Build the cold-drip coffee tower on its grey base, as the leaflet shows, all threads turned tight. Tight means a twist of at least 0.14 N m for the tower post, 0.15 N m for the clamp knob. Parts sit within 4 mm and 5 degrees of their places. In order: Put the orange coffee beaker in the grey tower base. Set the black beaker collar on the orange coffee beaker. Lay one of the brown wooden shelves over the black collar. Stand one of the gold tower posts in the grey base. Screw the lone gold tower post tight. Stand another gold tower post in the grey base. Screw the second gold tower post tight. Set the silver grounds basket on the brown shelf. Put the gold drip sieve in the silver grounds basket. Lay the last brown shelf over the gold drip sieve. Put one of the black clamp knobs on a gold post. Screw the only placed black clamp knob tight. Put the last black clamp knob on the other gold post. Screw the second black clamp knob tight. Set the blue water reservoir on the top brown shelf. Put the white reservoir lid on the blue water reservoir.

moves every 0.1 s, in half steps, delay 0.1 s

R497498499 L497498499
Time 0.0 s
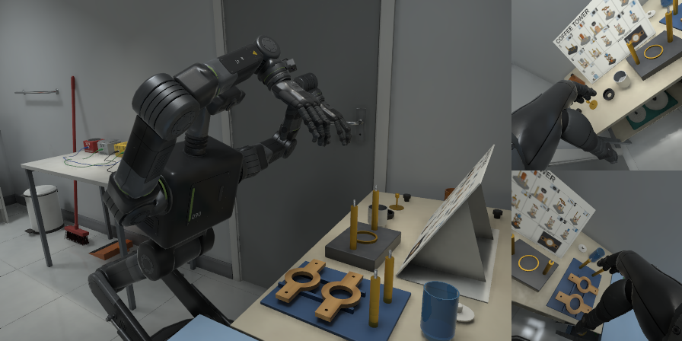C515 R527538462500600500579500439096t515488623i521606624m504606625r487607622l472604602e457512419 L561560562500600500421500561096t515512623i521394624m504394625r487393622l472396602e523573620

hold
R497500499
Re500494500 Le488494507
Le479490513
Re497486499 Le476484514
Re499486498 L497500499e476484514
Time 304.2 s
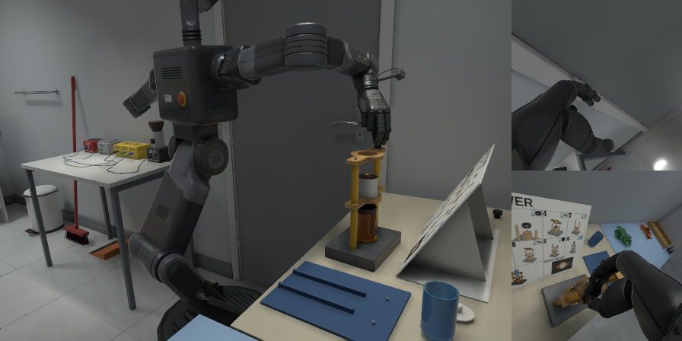C515 R582548495500600500504500400020t515528624i524563625m506563625r490543556l478542551e529487465 L441538708500600500431500428071t515496624i524411626m506410626r490460566l478461559e359529670

R500498504500482500500t500499500i500501500m500501500e486498492
R501498503499466502500t500498500i500501500m500501500
R501498503500434500500t500498500i500501500m500502500
R502498501500404500500t500496500i500502500m500503500
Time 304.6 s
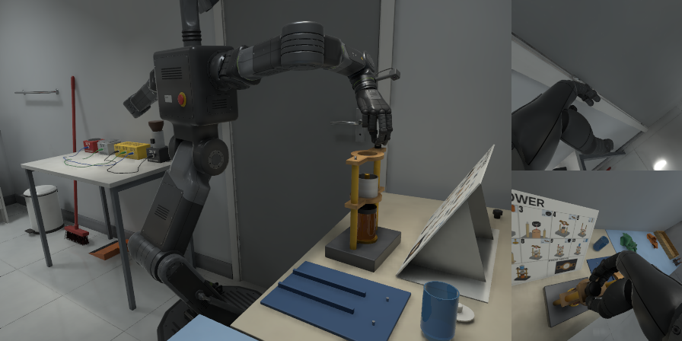C515 R582548495500600500519500402024t514526624i524566626m505565626r490543556l478542551e527486464 L441538708500600500431500428071t515496624i524411626m506410626r490460566l478461559e359530671

R499498502500386500500t500495500i500506499m501507499r500498503l500499501e399454467
R499498502500382500500t501497500r500498506l501498506
R501498503501382498500m501503500r500499505l500499504
R502498501501384498500i500501500r500500503l500499502
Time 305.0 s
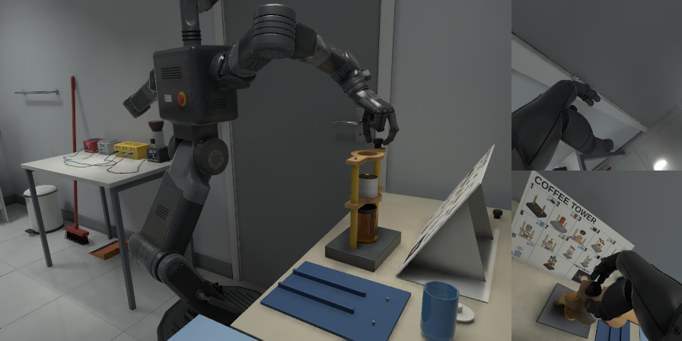C515 R582548496499600500579501439035t515522624i524571625m506572625r490541560l479540554e511479458 L440538708500600500431500428071t515496624i524411626m506410626r490460566l478461559e359529670

R502498501500396500500r500500502l501498503e422468496
R502498501500410500500r500500502e450462505
R502500501502420501500r500500502
R503498499503428499500r500500502l500500501
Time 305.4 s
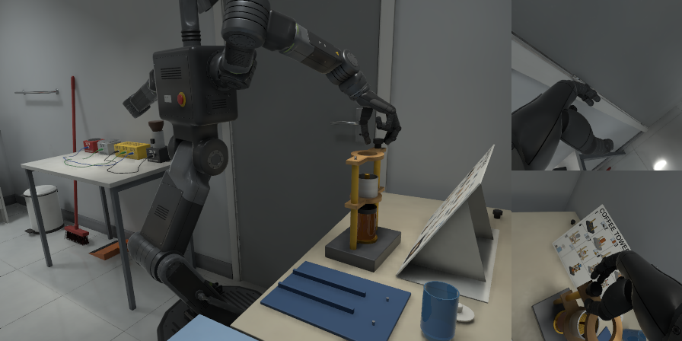C515 R581548496499600499600501501035t515522624i524572625m507572626r490541563l479538558e496472457 L440538708500600500431500428071t515496624i524411626m506410626r490460566l478461559e359529671

R505498498501436498500r500500502e488500497
R503498497501438498500l500501501e484554480
R502498501500436500500r500500501
R501500503502426501500l500501501
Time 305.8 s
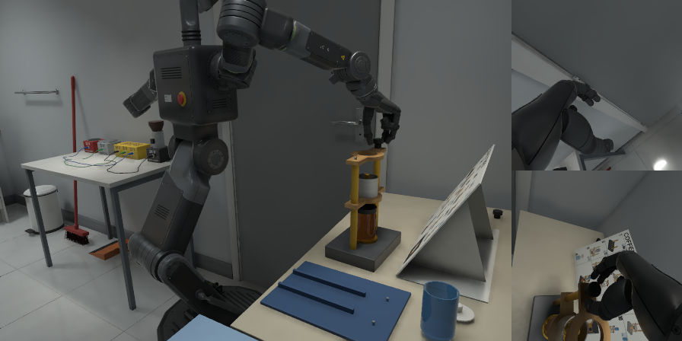C515 R582548495500600499591500542035t515522624i524572625m507572626r490541565l479539559e494471457 L440538709500600500431500428071t515496624i524411626m506410626r490460566l478461559e359529671

R501500503500418500500
R503498503500406500500
R503498503500394500500
R503498503500408500500
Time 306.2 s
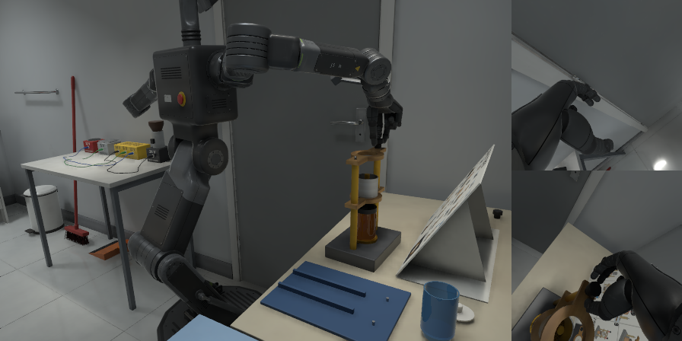C515 R582548495500600500555500584035t515522624i524572625m507572626r490541566l479539559e497487453 L440538708500600500431500428071t515496624i524411626m506410626r490460566l478461559e359529671

R501498503500446500500
hold
hold
hold
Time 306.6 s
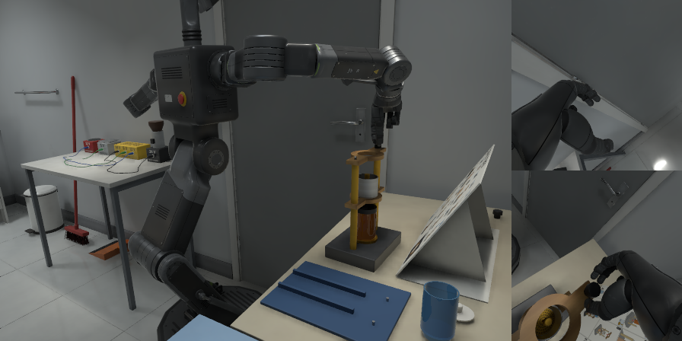C515 R582547495500600500524500597035t515522624i524572625m507572626r490541566l479539559e505492454 L441538708500600500431500428071t515496624i524411626m506410626r490460566l478461559e359529670

hold
hold
Rt500505500i500496501m500494500
hold
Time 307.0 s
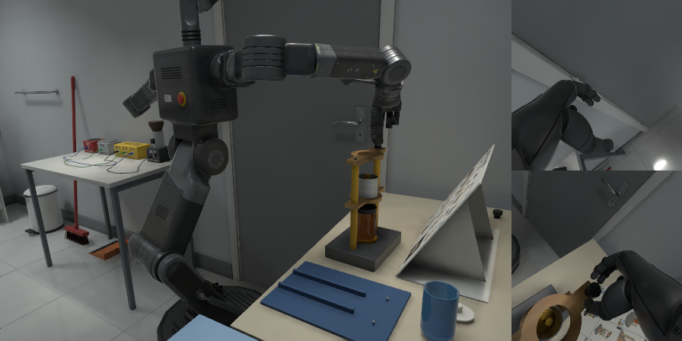C515 R582547495500600500524500597035t515522624i524571625m507572626r490541566l479539559e505492455 L441538708500600500431500428071t515496624i524411626m506410626r490460566l478461559e359529670

Rt500505500i500495500m500494500
Rt500504500i500493500m500494500
R501500503500502500500t500499500i500493500m500494500
R501500503500506500500i500494500m500499500
